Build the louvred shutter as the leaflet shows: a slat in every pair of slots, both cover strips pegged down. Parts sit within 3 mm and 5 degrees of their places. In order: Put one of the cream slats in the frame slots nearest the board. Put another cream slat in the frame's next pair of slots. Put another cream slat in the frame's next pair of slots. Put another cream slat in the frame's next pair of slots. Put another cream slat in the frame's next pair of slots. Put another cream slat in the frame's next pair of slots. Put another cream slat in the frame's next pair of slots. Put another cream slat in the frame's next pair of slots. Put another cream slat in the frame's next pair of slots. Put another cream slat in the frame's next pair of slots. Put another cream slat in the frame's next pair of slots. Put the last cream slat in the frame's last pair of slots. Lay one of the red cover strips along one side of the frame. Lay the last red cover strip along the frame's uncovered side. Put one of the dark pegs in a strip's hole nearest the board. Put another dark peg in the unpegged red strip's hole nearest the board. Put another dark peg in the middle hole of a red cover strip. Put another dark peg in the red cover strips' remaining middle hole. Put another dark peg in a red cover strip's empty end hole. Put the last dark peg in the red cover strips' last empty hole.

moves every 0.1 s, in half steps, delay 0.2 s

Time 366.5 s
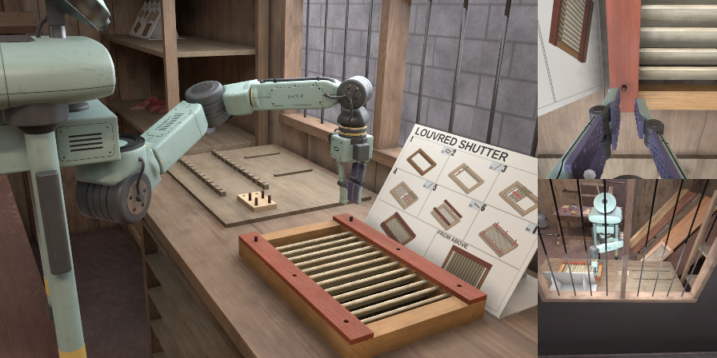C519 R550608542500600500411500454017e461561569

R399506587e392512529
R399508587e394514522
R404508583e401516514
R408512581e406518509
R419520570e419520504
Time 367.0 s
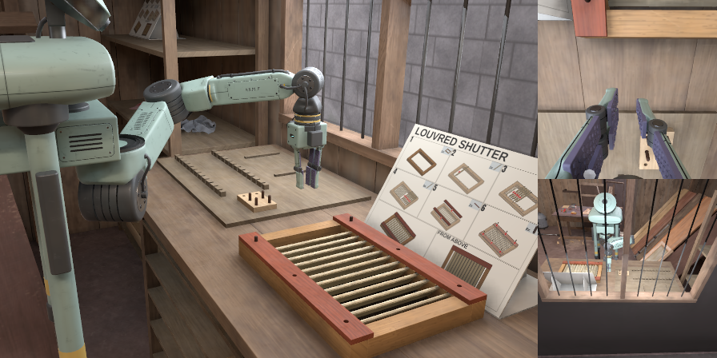C519 R524608564501600500411501454022e433563576

R437526555e439518502
R457530536
R480526519
R493518506
R498508500
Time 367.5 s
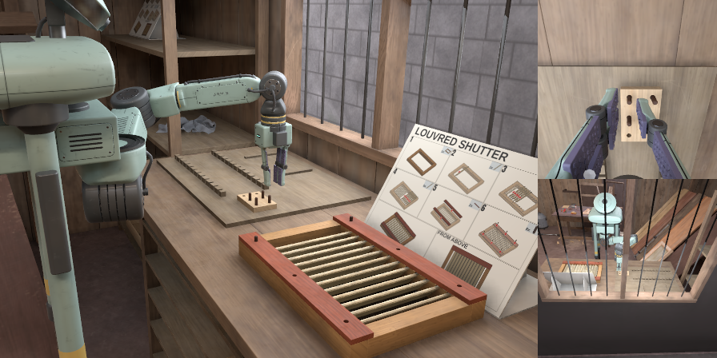C519 R508614578501600500411500454022e418568576

hold
hold
R500508500
R500518500
R500530500
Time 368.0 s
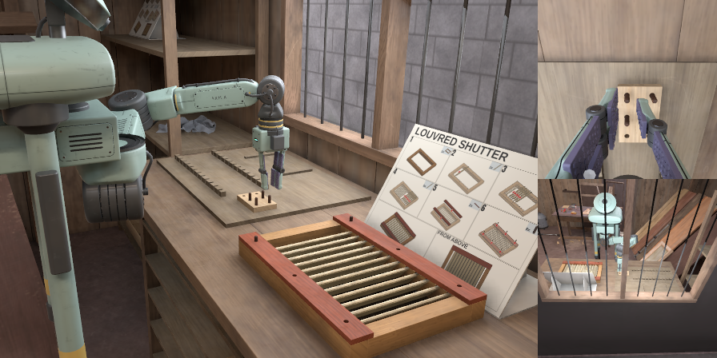C519 R507616579500600500411500454022e418569577

R500534502
R500532500
R500522500
R500512500
Re498494498
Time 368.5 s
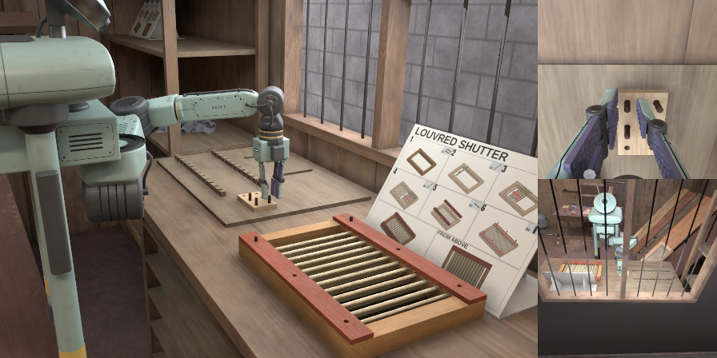C519 R507623579500600500411500454022e417573578

hold
R500500500500500500478
R500500500
hold
hold
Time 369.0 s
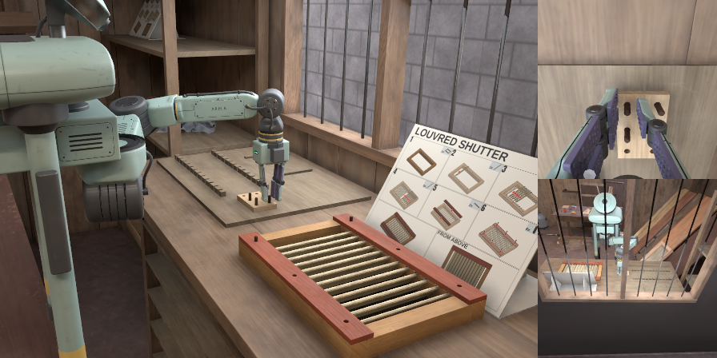C519 R507624579500600500411500454018e417573577

hold
hold
hold
hold
R500486500
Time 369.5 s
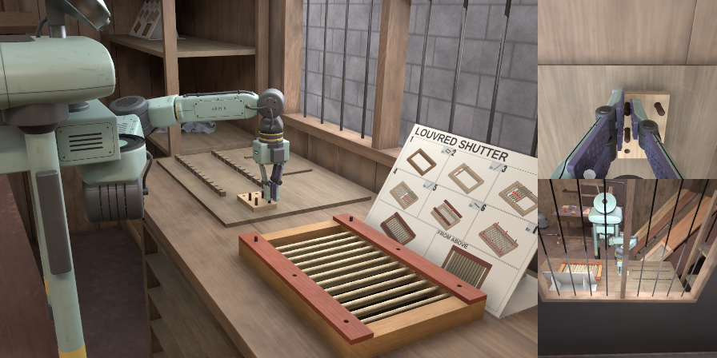C519 R507624579500600500411500454007e417573577

R502470498
R506448492
R516436480
R540442452e546460494
R565458426e572462494
R581476406e588468492
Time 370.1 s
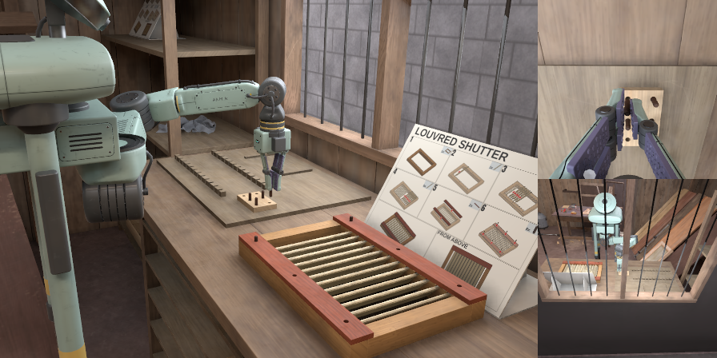C519 R509613576500600500411500454007e422566576

R585488403e594478489
R586490400e599480484
R584490401e600484479
R584490401e601486473
R583490403e601486465
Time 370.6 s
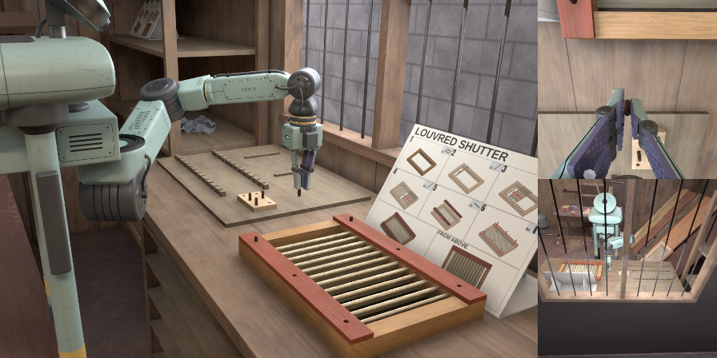C519 R531607552499600500411500454007e447560573

R586490400e603486456
R585490403e600488451
R586490400e602492442
R585492403e596496435
R583494403e593500430
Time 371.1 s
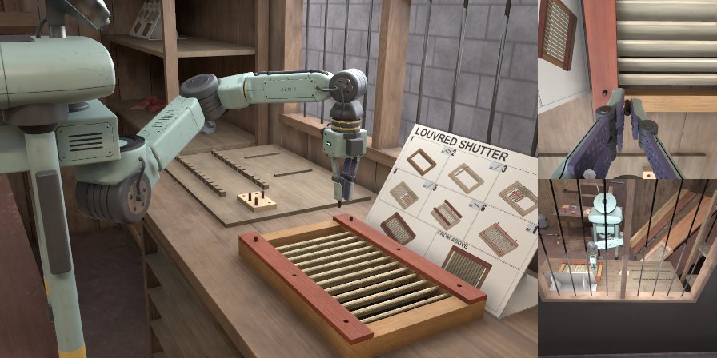C519 R553605526499600500411499454007e474557561

R580496408e586500425
R570506419
R557518434
R536528461
R518528481
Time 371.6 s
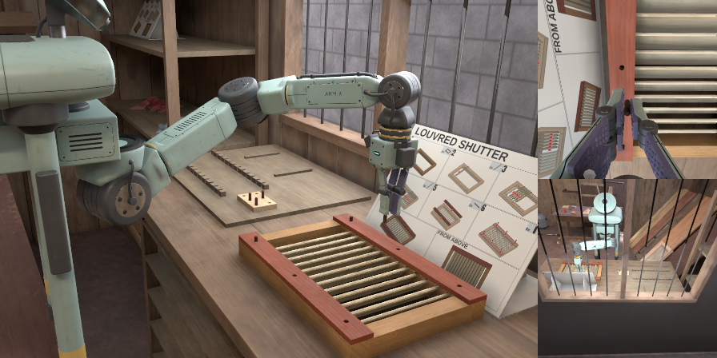C519 R572604502499600500411499454007e495558543

R505518497
hold
R500502502
hold
hold
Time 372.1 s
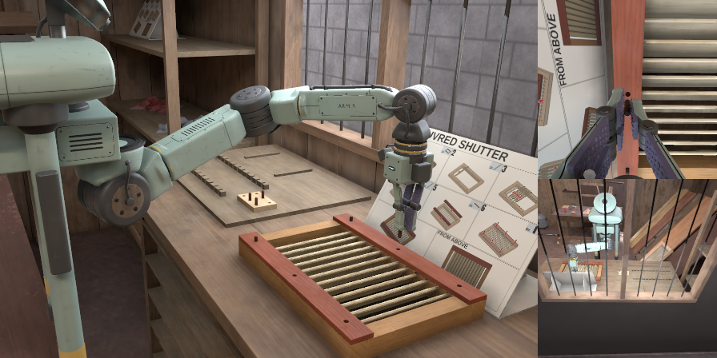C519 R576609499500600500411500454007e497561541

hold
R498516500
R498532500e499508506
R500536500
R500526500
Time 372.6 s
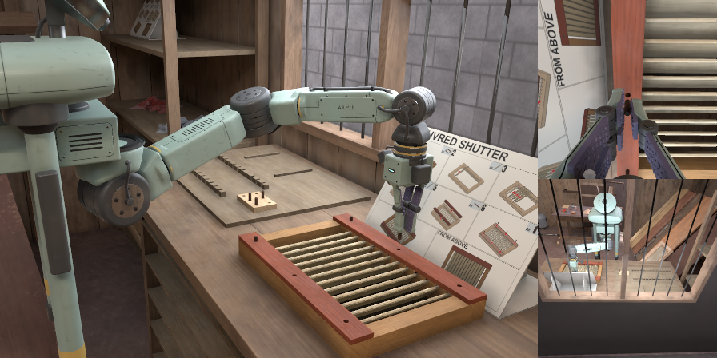C519 R576612499500600500411500454007e497562542

R500522500
R500522500
R500526500
R500526500
R500518500
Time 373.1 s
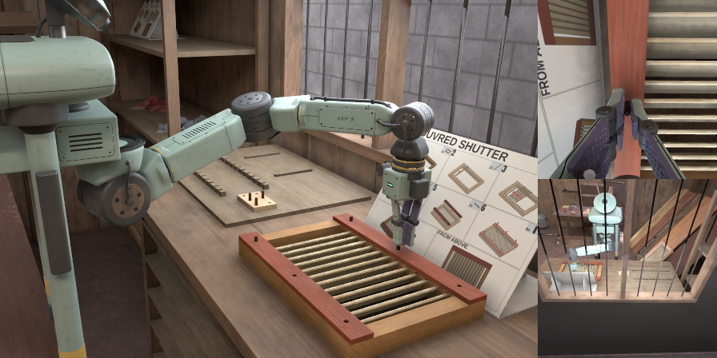C519 R576619499500600500411500454007e498565543

hold
hold
R500500500
R500500500500500500510
hold
hold
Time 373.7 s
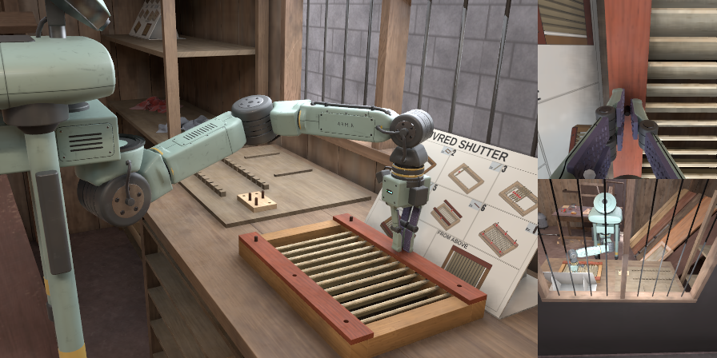C519 R576621499500600500411500454007e498566544

hold
hold
hold
R500486500
R498470500e497480495
R493448506e491470496
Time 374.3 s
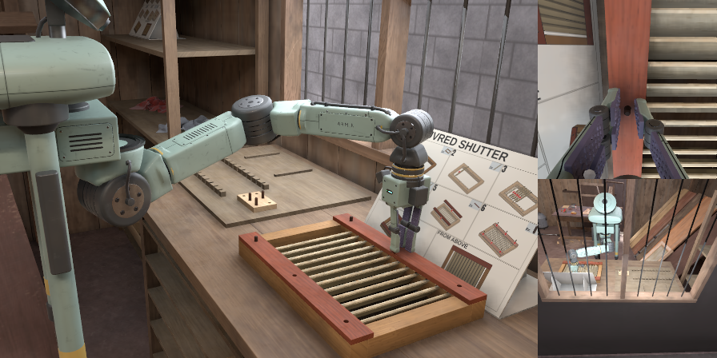C519 R576620499500600500411500454017e498566544

R482438519e481468506
R457444547e457470534
R432462571500500500505e430476561
R417482587e412482573
R410496592e404494575
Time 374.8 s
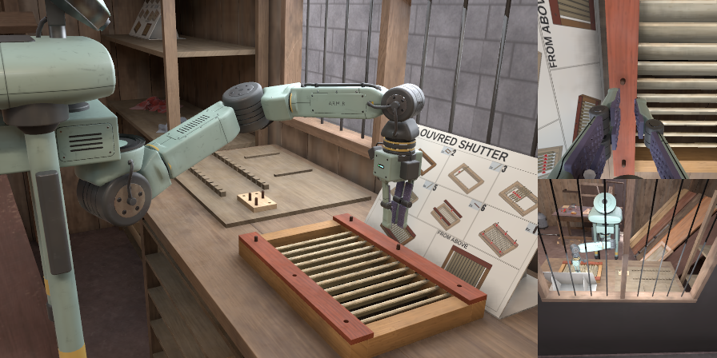C519 R568607507501600500411501454018e489558550

R409502595e401500570
R409504595e397504562
R408504593e397506554
R410504592e396510546
R410504592e394512538
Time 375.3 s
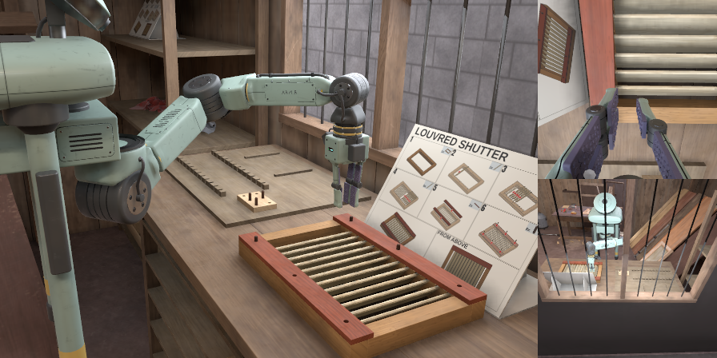C519 R544607531501600500411501454022e462558567

R410506592e394512530
R407504595e393514524
R408504593e397518517
R412504592e402520510
R411506594e402520504
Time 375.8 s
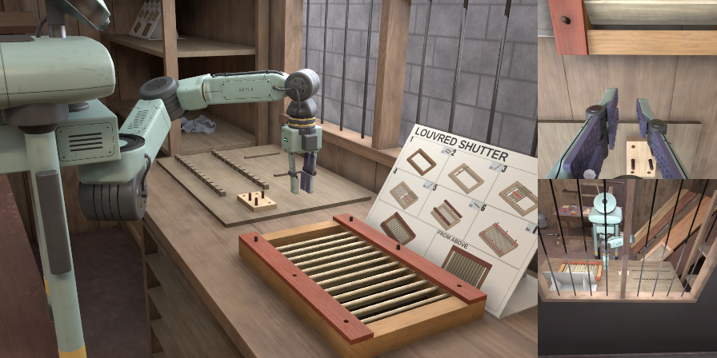C519 R521608555501600500411501454022e434561575

R412506590e409520498
R413510587e415522495
R425518577e429524494
R442524560e450522495
R464528539e469518497
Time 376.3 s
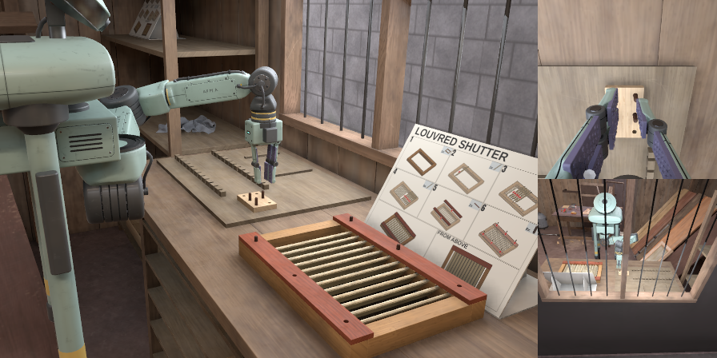C519 R499610577501600500411501454022e410567575

R482526519
R494518508
hold
R500500500
hold
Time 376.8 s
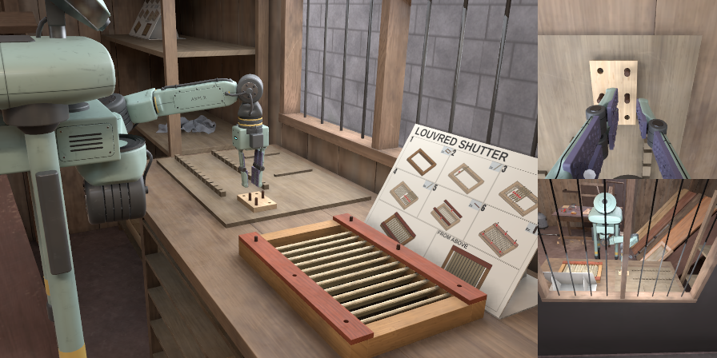C519 R494616583500600500411500454022e405571574

R500500500
R500508500
R500518500
R500528500
R500536500
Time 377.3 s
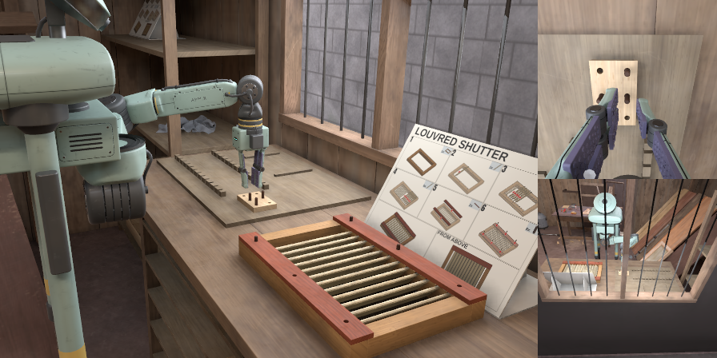C519 R494617583500600500411500454022e405572575

R500532500
R500524500
R500512500
hold
hold
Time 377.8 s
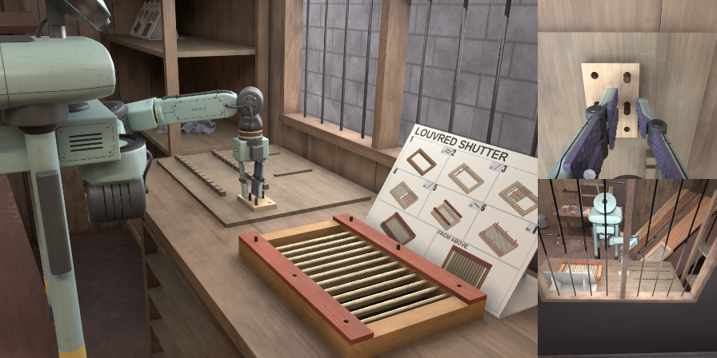C519 R494624583500600500411500454022e404576575

R500498500500500500478
hold
R500500500
hold
hold
hold
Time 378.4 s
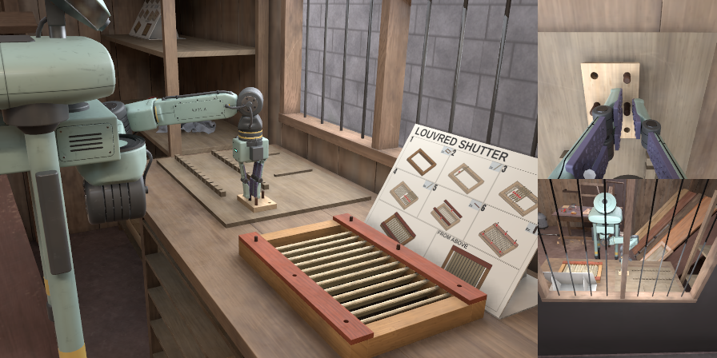C519 R494624583500600500411500454007e404576575

hold
hold
R500486500e502486498
R502470498e505478497
R502448491e505470495
R505438478e513466495
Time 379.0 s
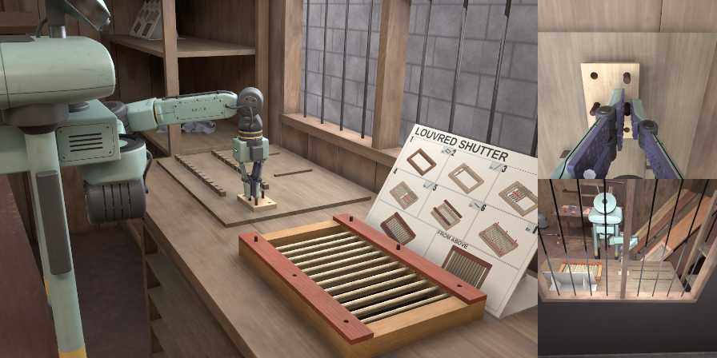C519 R494622583500600500411500454007e405573575

R513442442e520464496
R521460405e524466497
R527476383e533468499
R528486379e541470499
R529490374e549470499
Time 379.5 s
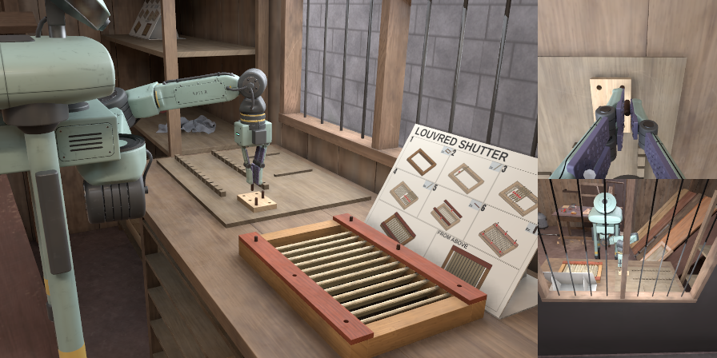C519 R497609569500600501411501454007e409565574

R529492374e557468497
R529492374e565466496
R528492373e582484500
R528492373e597496501
R531492374e603492495
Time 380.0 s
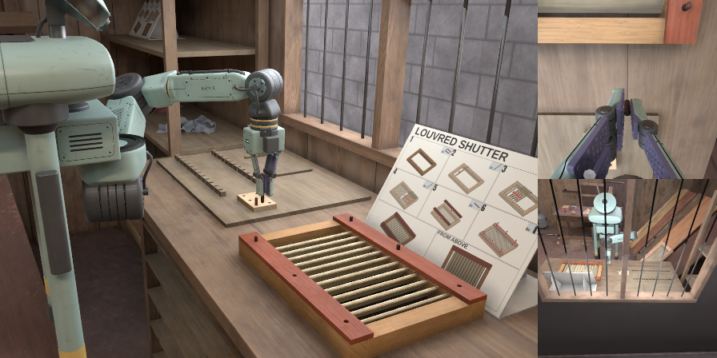C519 R504607536500600501411500454007e425557573

R529492376e614498488
R529492374498500500500e620496479
R529492374e626502469
R529492374e623496456
R527494377e623506447
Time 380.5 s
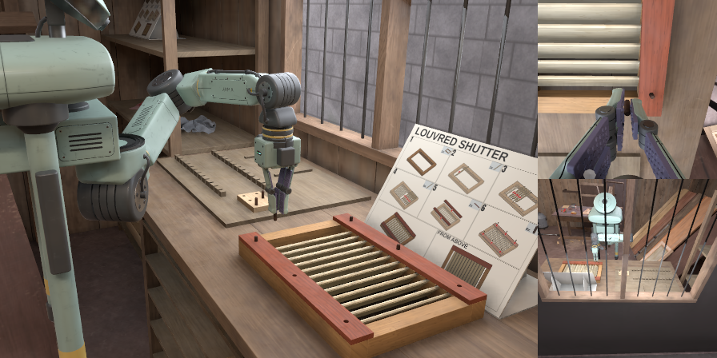C519 R512604504500600501411500454007e455555569

R526498381e615502439
R524508396e604518444
R519520420e580524453
R513528448
R507526476
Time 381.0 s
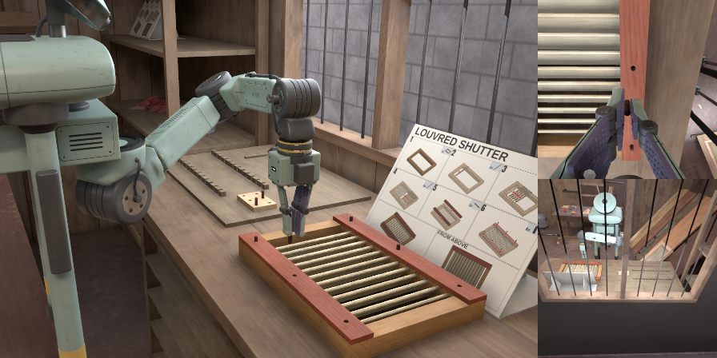C519 R518604474499600501411500454007e483558554

R503516493
hold
hold
R500500500
R500504500
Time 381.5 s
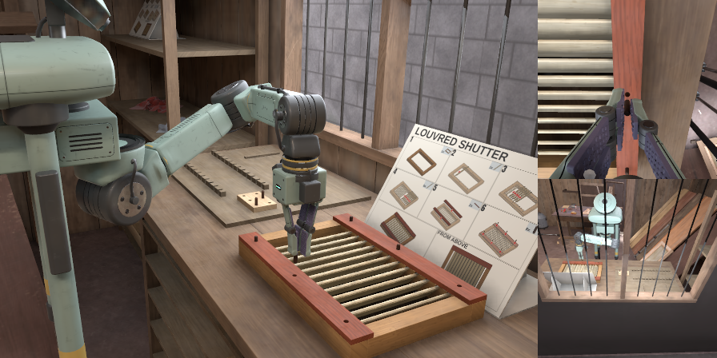C519 R520609469500600500411500454007e486559552

R500516500
R498530500
R498534500
R500528500
R500522500
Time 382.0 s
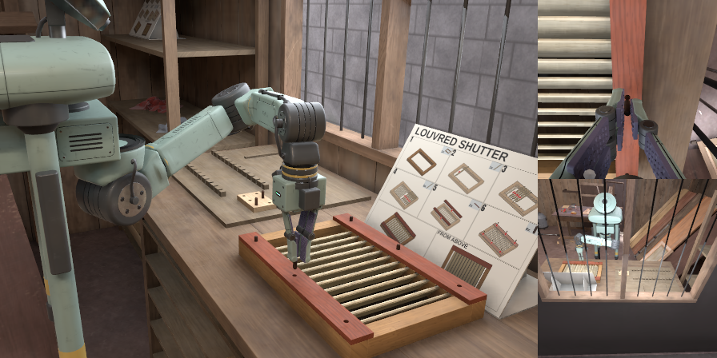C519 R519614469500600500411500454007e487562553

R500522500
R500526500
R500526500e500506502
R500516500
hold
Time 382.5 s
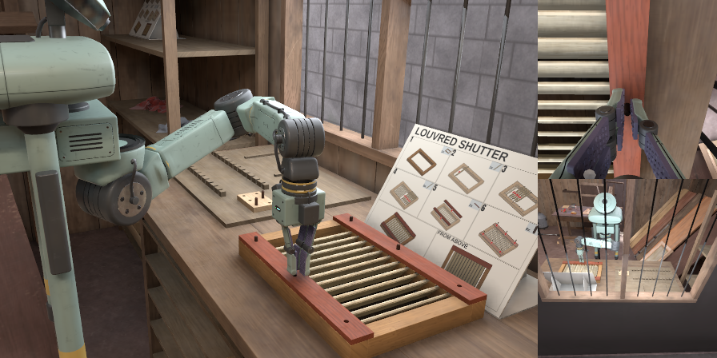C519 R519620469500600500411500454007e488564554

hold
R500500500
R500500500500500500510
hold
hold
hold
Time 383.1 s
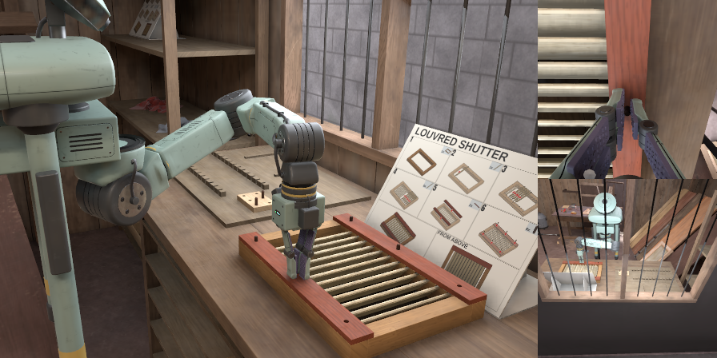C519 R519621469500600500411500454011e488564554

hold
hold
R500486500
R500470502
R498448511
R494436528
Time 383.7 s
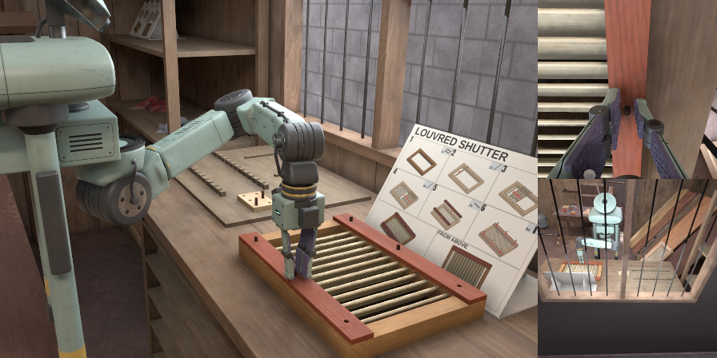C519 R519619469500600500411500454017e487563554

R488444564e445488539
R479462599500500500505e420506561
R475484623e402526574
R474500627e394532567
R476506629e377510557
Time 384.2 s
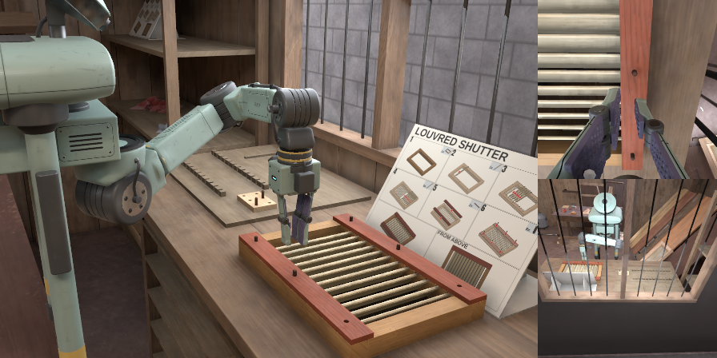C519 R516607485500600500411500454021e471563565

R474504627e379510544
R472504629e374502533
R474506631e380504523
R476504629e385488508
R474504631e394496504
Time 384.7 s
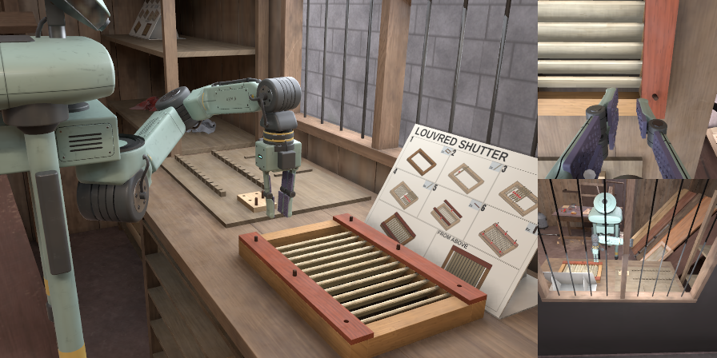C519 R510608518500600499411500454022e440566576

R474504627e412510502
R474506629e418494492
R474508629e428494490
R475508623e447508494
R479518607e463524500
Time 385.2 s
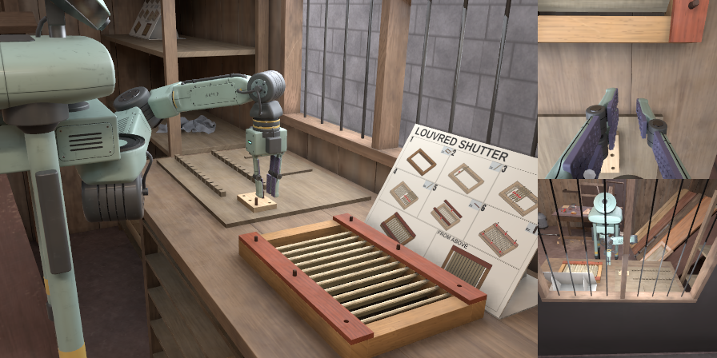C519 R503609551500600499411500454022e416566576

R483526586e476524501
R490528556
R495528530
R500518510
R500506502
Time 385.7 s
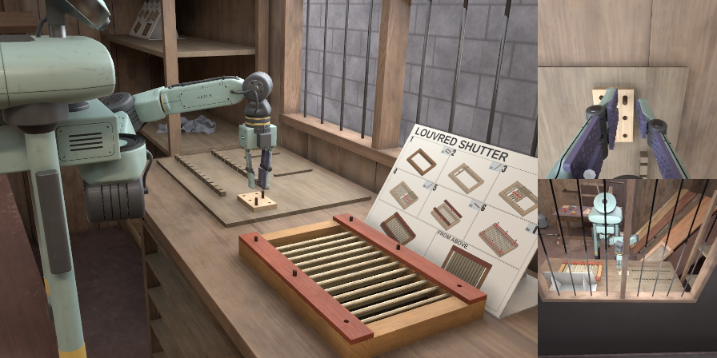C519 R498614573500600499411500454022e410572576

hold
hold
R500510500
R500518500
R500530500
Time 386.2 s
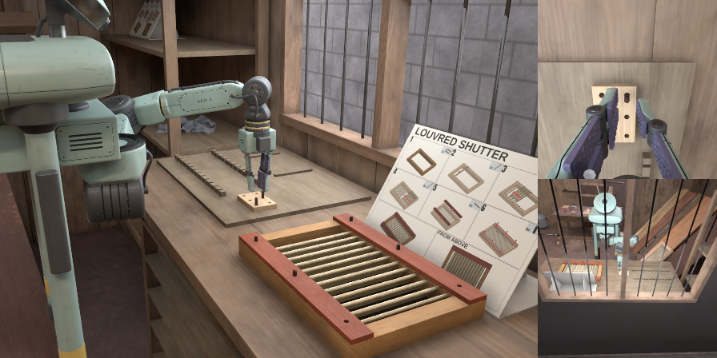C519 R498616574500600500411500454022e410573576

R502534500
R502532500
R500524500e498506500
R500514500
hold
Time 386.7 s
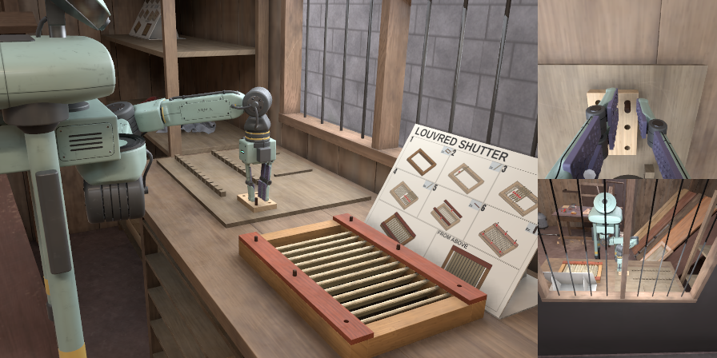C519 R498624574500600500411500454022e409577577

R500500500
R500500500500498500478
hold
R500500500500500500500
hold
hold
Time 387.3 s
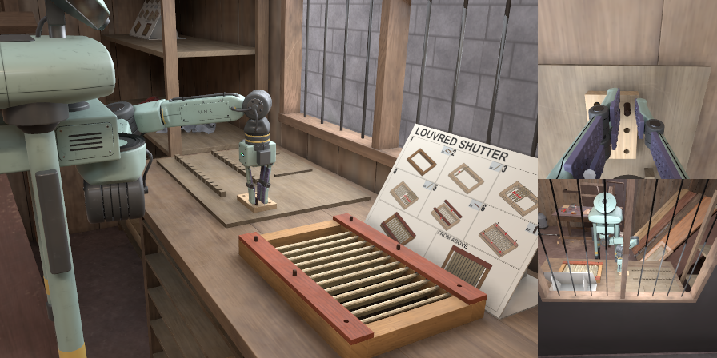C519 R498624574500600500411500454010e409576577

hold
hold
hold
R500486500
R502468498
R504446489
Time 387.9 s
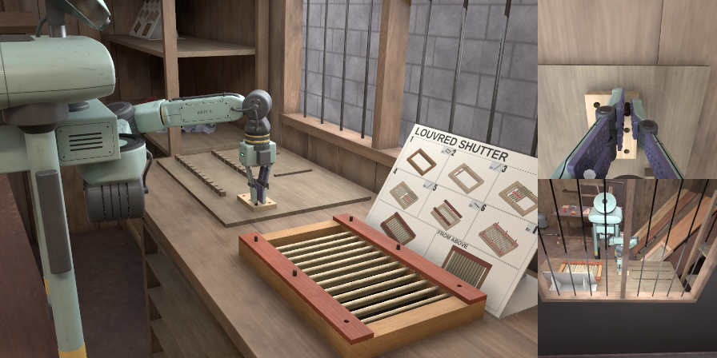C519 R498624574500600500411500454007e409576577

R506436474e513464495
R518444436e523456495
R527464402e540462497
R534480379e555468500
R537488375e563468498
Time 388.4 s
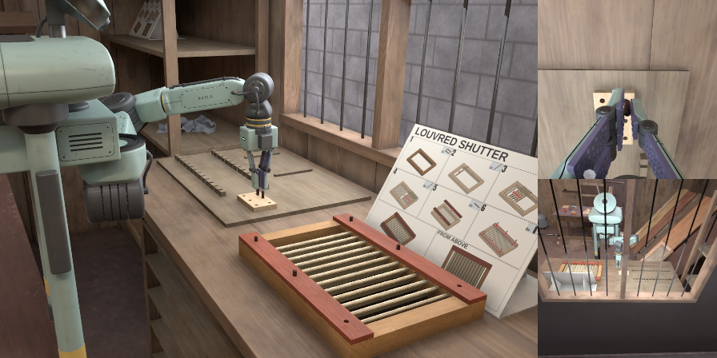C519 R501611565500600500411500454007e414567576

R537492373e571466496
R537494373e578466492
R538494370e587464486
R537494375e600486488
R536494371e613500484
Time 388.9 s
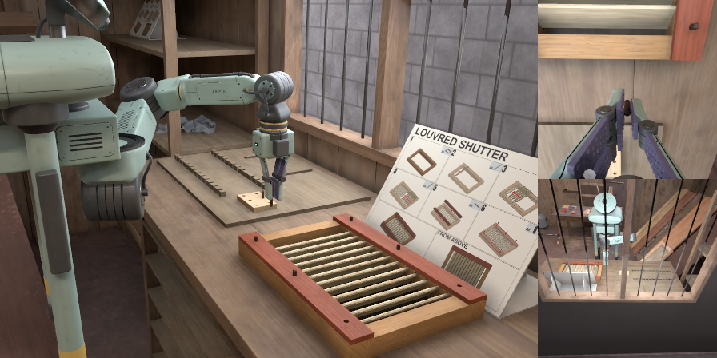C519 R510608533500600501411500454007e434558574

R536494371e617496473
R537494375e621502464
R539492372
R537494375e616494443
R535492375e616504435
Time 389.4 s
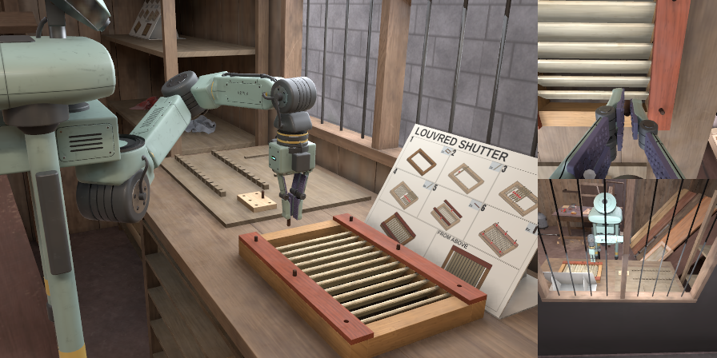C519 R520606500500600501411500454007e465557565

R536492371e612500423
R539494372e607506412
R537494375e598510406
R537494373e588506398
R536496377e569492396
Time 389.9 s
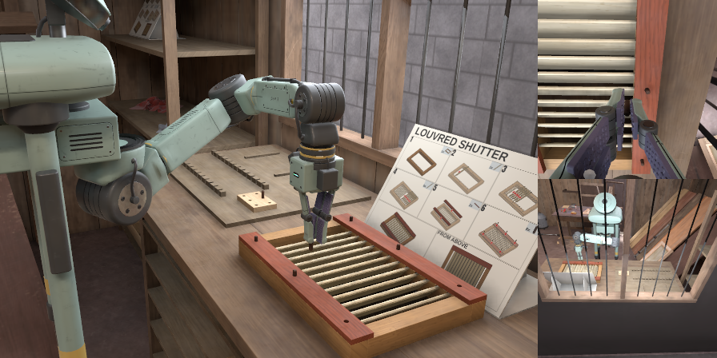C519 R529604467499600500411500454007e493557544

R534498377e558490394
R530510397e545498410
R525520419e533506429
R517528449
R511528477
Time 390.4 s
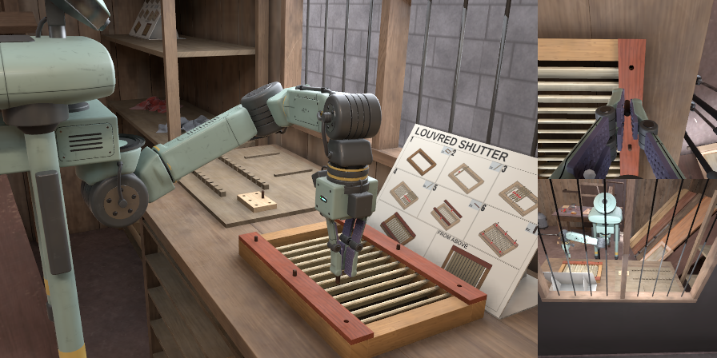C519 R537605437499600501411500454007e508556519

R505518495
hold
hold
hold
R500516500
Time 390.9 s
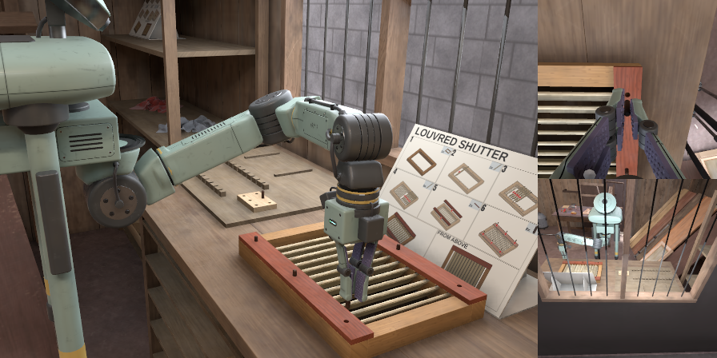C519 R539609432500600500411500454007e510558516

R500532500
R500536500
R500528500
R498522500e500504502
R500522500
